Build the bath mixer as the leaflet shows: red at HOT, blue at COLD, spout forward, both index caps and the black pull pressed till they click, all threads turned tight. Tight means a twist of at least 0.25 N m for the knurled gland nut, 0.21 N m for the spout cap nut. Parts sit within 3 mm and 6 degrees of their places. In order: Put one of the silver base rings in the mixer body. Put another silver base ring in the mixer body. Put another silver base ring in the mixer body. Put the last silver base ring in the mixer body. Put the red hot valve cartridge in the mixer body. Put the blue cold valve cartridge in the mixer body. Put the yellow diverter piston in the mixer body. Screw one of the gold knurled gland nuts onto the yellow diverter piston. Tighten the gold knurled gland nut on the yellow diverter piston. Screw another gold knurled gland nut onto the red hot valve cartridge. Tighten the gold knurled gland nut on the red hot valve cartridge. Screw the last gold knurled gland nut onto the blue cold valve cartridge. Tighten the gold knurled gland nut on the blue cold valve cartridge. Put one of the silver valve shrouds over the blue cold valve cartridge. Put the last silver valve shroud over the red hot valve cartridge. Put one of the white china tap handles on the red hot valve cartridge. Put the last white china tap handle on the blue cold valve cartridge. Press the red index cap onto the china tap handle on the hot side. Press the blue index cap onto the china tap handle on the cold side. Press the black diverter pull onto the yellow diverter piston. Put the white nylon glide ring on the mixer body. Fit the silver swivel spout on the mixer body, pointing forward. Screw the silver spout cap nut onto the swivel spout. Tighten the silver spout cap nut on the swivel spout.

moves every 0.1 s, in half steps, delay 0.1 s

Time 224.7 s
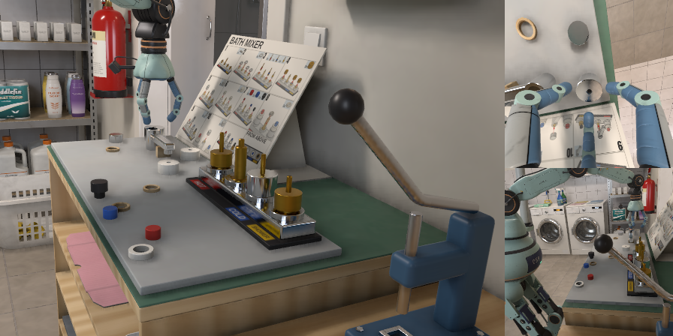C516 R445562565500600500528500596059t500463647i532519646m467518647e399475496

R500534500
R500528500t500505500i496498500m505497500
R500516500t500505500i496498500m505497500
R500506500t500505500i496498500m505497500
Rt500501500i496497500m505497500
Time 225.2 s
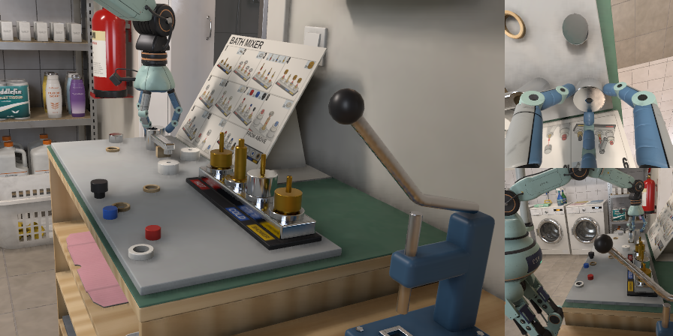C516 R445569565500600500528500596048t500468647i528516646m473516647e399478497

Rt500503499i496498499m504498498
Rt500508497i490494496m510494495
Rt500514495i484491493m516491492
Rt500514495i484490493m517490493
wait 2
R508472488i484491494
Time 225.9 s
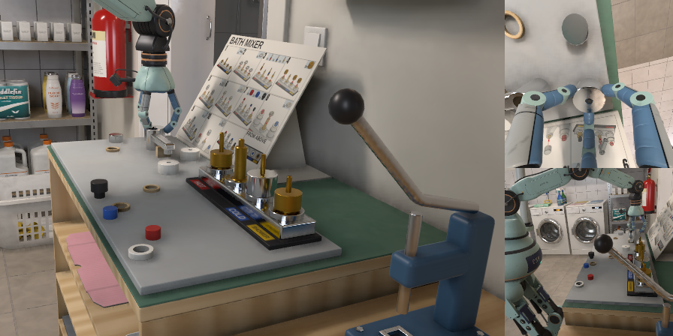C516 R445570565500600500528500596043t500470646i526515646m475514646e399479497

R515446473
R528430453
R537436432500500502500
R547448416
R548464410
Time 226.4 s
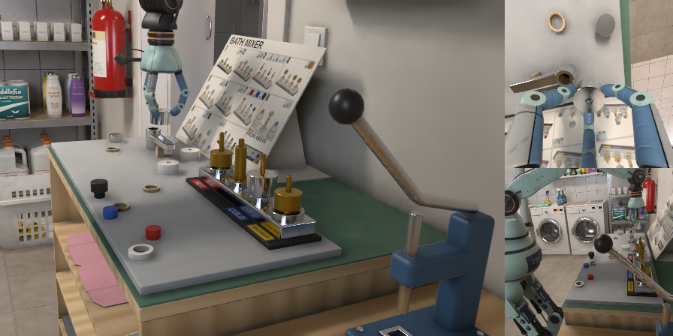C516 R452555553500600500528500596043t500470646i526515646m475514646e401466490

R550474408
R552478408
R552480406
R554480404
R550480408
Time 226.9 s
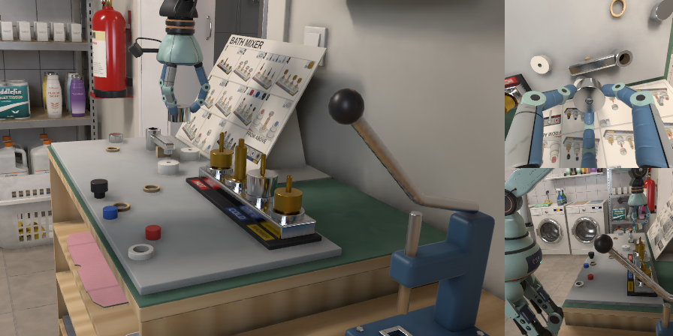C516 R466549527500600500528500596043t500470646i526515646m475514646e406454475

R550478408
R552478406
R552480406
R552480406
R550480408
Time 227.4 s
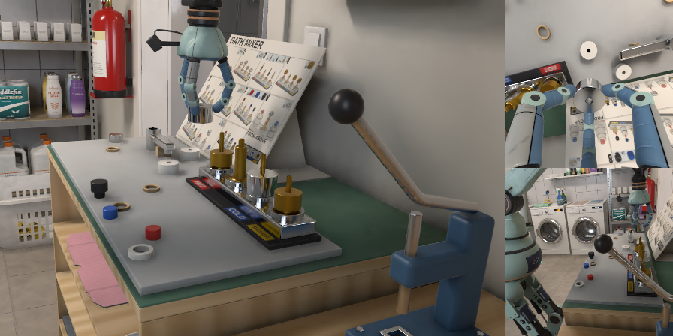C516 R480543502499600500528500596043t500470646i526515646m475514646e410448462

R543484422m515490494
R532490443
R524500457
R517508469
R509508484
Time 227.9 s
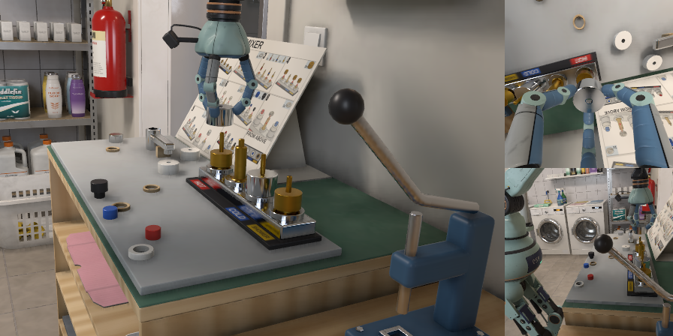C516 R489541484499600500528500596043t500470646i526515646m475514646e414447453

hold
hold
hold
R500508500
R500520500
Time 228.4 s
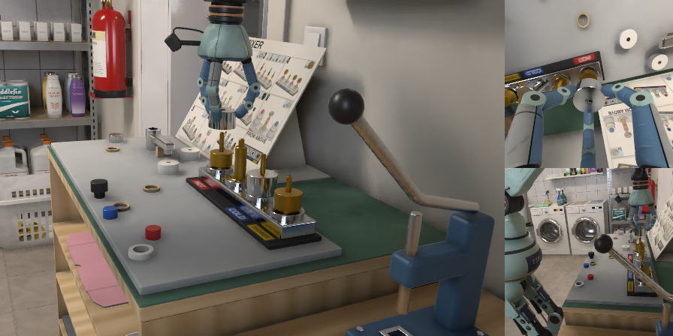C516 R490542483500600500528500596043t500470646i526515646m475514646e415448453

R500534500
R500542500
R500536500
R500524500500500498500
R500526500
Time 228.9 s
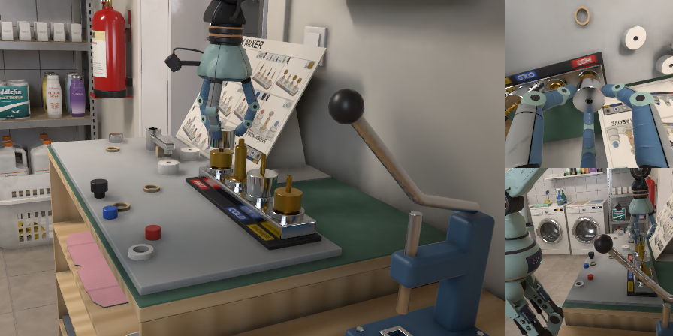C516 R490551483500600500528500596043t500470646i526515646m475514646e417451454

R500536500
R500540500
R500534500
R500520500
hold
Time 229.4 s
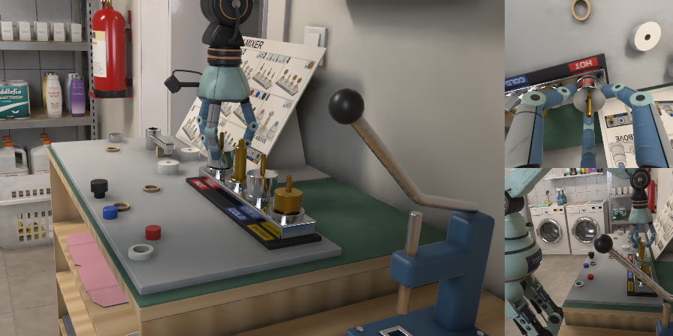C516 R490560483500600500528500596043t500470646i526515646m475514646e419454455

hold
Rt500510497i489492496m512493496
Rt500503499i496497499m504497499
Rt500499500i501501500m499500500
Rt500497500i503502500m497502500
Rt500496500i503502500m497502500
hold
Rm498501500
Rm498501500
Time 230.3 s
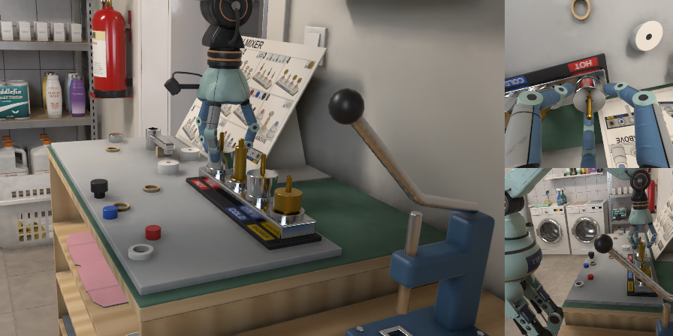C516 R490560483500600500528500596053t500465646i530517646m471516647e419455455

Ri501500500
Rm499501500
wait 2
R498470502
R496442506i499500500m501499500
R489436522t500504499i495497499m506497498
R483446537t500500501i499500500m501500500
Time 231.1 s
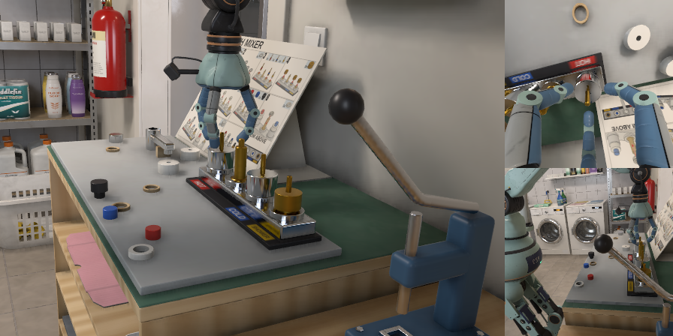C516 R489552484500600500529500596053t500465646i530517646m470517647e417452454

R482470541t500500501
R482500541m498501501
R476522557
R467534577t500500499
R462538590
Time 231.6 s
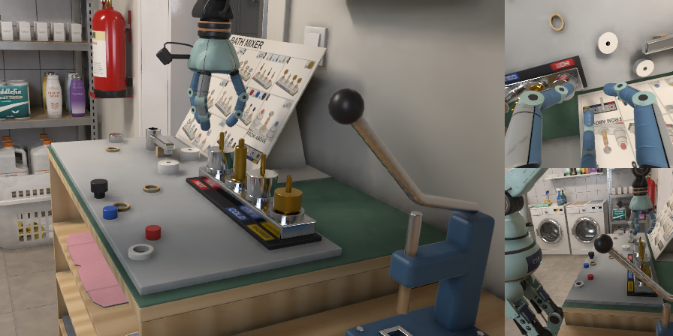C516 R483550498500600500529500596052t500466647i529517646m471517647e414450459

R460540592
R462538590
R462538588
R469532571
R478522551
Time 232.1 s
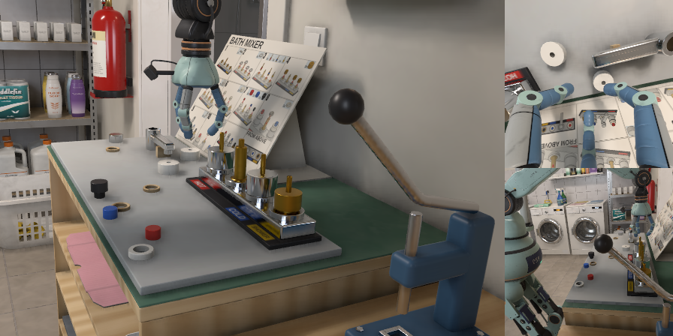C516 R473560522500600499528501596052t500466646i529517646m471517647e412459473

R489510526
hold
hold
R500500498
R500504498
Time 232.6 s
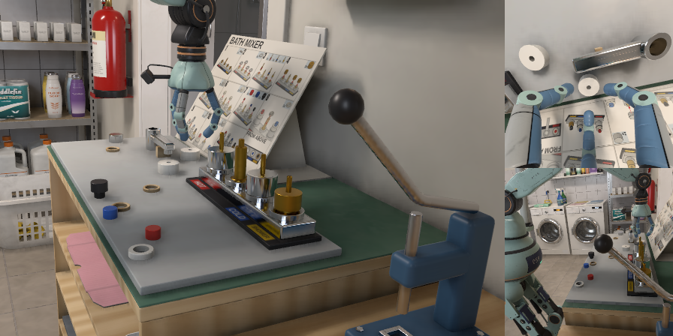C516 R471562527500600500528500596052t500466646i529517646m471517647e411462476

R500522498
R498540500t500504500i496497500m505497500
R500544500
R500538500t500504500
R500520500t500504500i496498500m505497500
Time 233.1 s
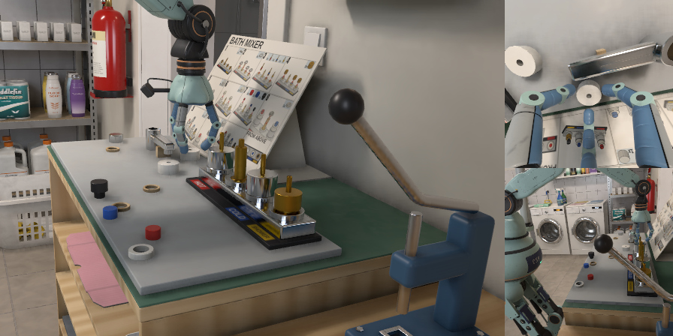C516 R471570527500600500528500596044t500469646i526515646m475515647e413465477

R500508500t500504500i496498500m505497500
Rt500504500i496498500m505497500
Rt500504500i501500500m500500499
Rt500503499i495497498m506497497
Rt500506498i490494496m511493495
R500500500t500510496i485491494m516491493
Ri486492494
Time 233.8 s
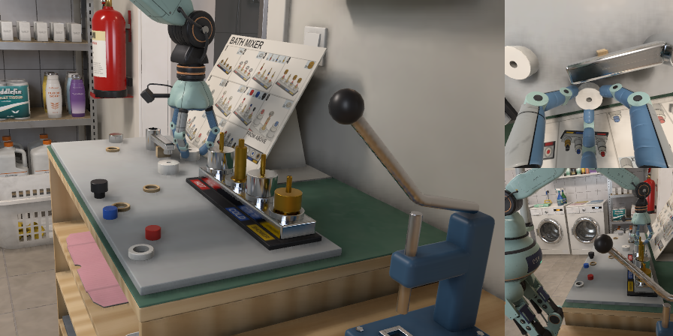C516 R471572527500600500528500596036t500474646i523513646m478513646e413466478

Rt500508497i488494495m512493495
Rt500506497i490496496m510495496
R500494500
R502472498
R504448490
R515438465
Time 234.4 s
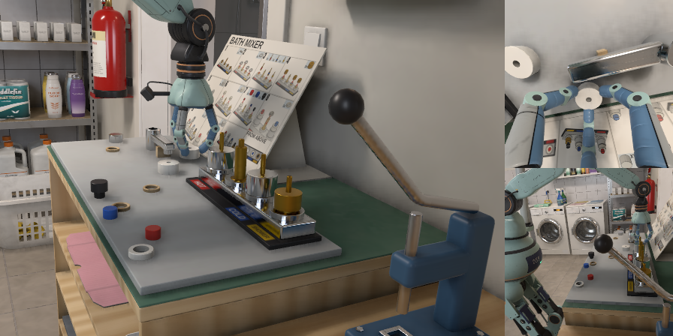C516 R471569526500600500528500596036t500473646i523513646m478512646e413465477

R526442439
R535448423t500508498i489495496m511494496
R537452418t500509497i488494495m513493495
R537452416t500508498i489495496m511494496
R539452414t500506498i490496496m510495496
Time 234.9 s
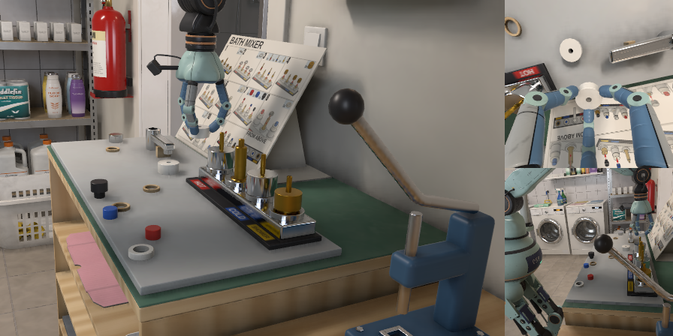C516 R478554511500600500528500596036t500474646i523513646m478512646e412454467

R537456416
R535458421
R528470439
R518484459
R517498465t500508497i489494495m512493495
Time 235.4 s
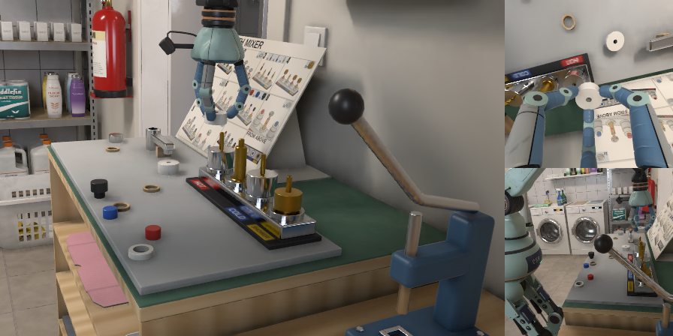C516 R487543489500600500528500596036t500474646i523513646m478512647e413448456

R515508467t500509497i487493495m514493494
R509508480t500508497i489494496m512494495
Rt500506498i491496497m510495496
hold
hold
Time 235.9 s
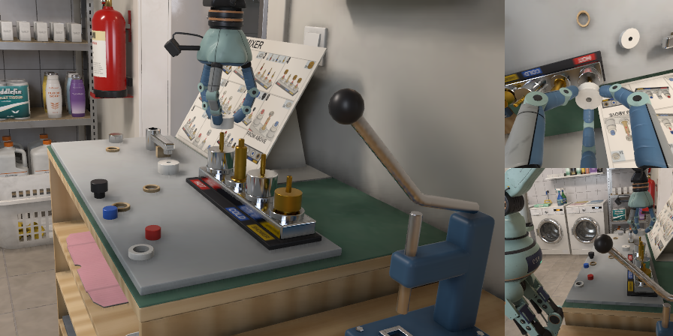C516 R490544483500600500528500596036t500474646i523513646m478512647e415448453

R500508500
R500518500
R500526500
R500530502
R500538500
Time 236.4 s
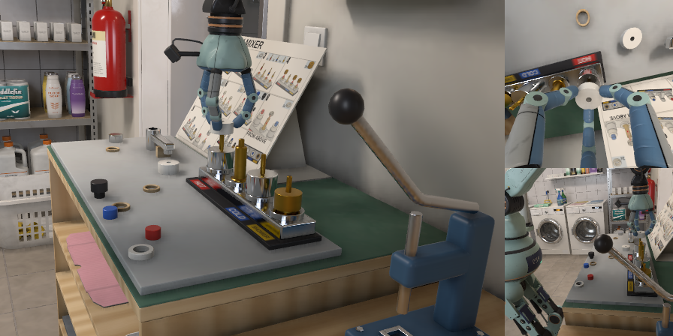C516 R490547483500600500528500596036t500474646i523513646m478512647e416449453

R500540500
R500524500
hold
Rt500507498i490495496m511495496
hold
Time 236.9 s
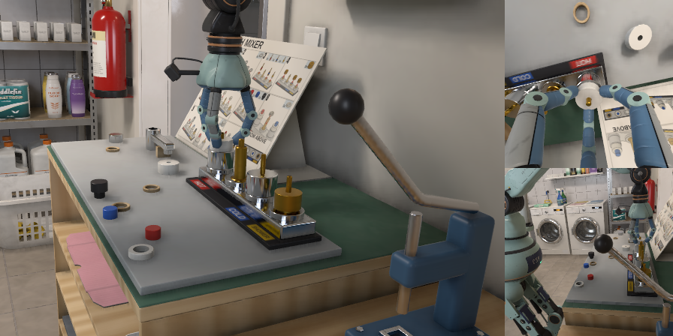C516 R490554483500600500528500596036t500474646i523513646m478512646e418452454

R500502500t500505498i493496497m508496497
Rt500502499i497499499m503499499
Rt500499500i501501500m499500500
Rt500497500i503502500m497501500
Rt500496500i503502500m497502500
hold
Rt500499500m497502500
hold
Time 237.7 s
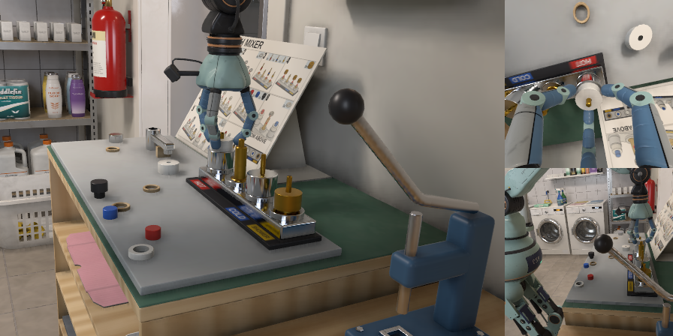C516 R490554483500600500528500596044t500469646i526515646m475514647e418452454

Rt500500501
hold
Rt500499500i501500500
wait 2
R498474502
R492454504t500498500i502502500m498501500
R473460517
R455482530
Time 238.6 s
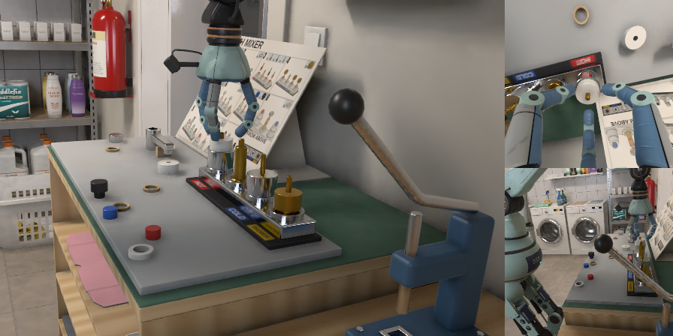C516 R489549484500600500528500596048t500468646i528516646m472516647e416450454

R455498530
R461512524
R459530526
R451546532
R444560538
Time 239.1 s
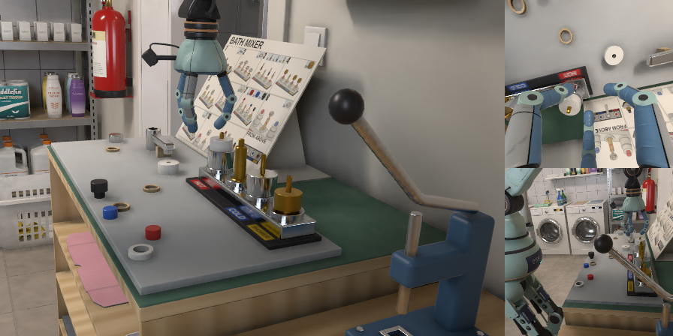C516 R478550491500600500528500596051t500466646i529517646m471517647e410445457

R440564541
R447552532
R463536524
R481520513
hold
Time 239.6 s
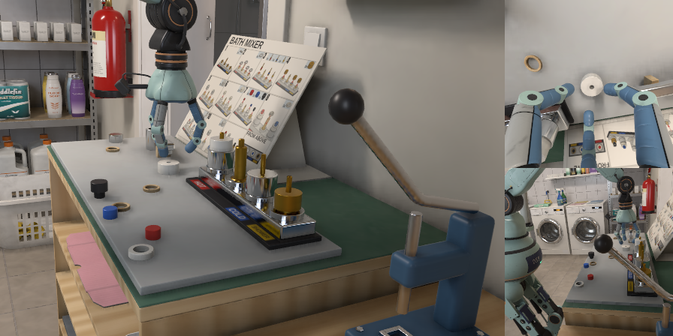C516 R464564500500600500528500596051t500466646i529517646m471517647e408447463

hold
hold
R500514498
R500528498t500505500i496498500m505498500
R500530500
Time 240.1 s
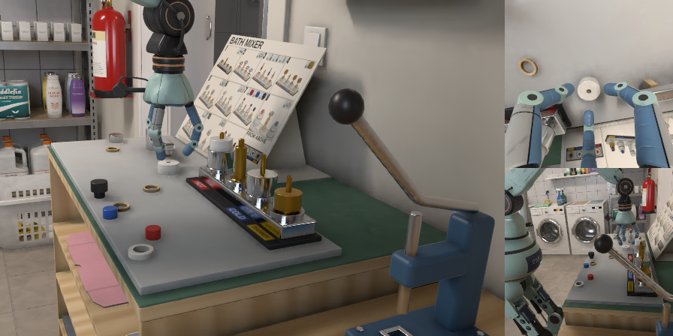C516 R463566501500600500528500596051t500466646i529517646m471517647e408447464

R500524500i496498500m505497500
R500514500t500504500i496497500m505497500
R500504500t500504500i496497500m504497500
Rt500504500m502499500
Rt500501499i498499499m503498498
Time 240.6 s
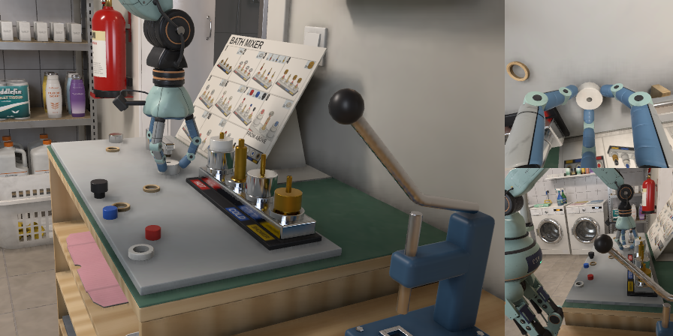C516 R463572501500600500528500596039t500473647i524514647m477513647e410450465

Rt500505498i493496497m509495496
Rt500509496i487493494m514492493
Rt500511496i486492494m514492494
hold
Ri487493495
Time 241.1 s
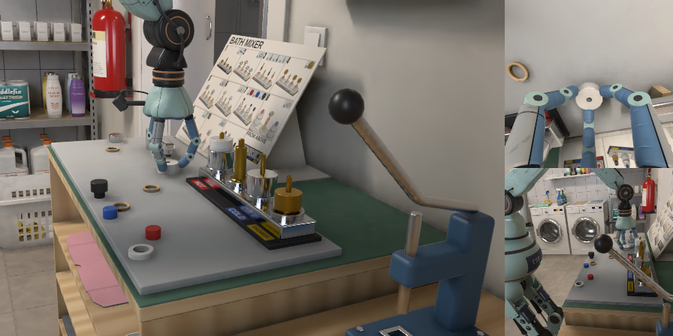C516 R463572501500600500528500596036t500474646i523513646m478513646e410450465

hold
R500496498
R508474492
R515448481
R529430465
R542424452
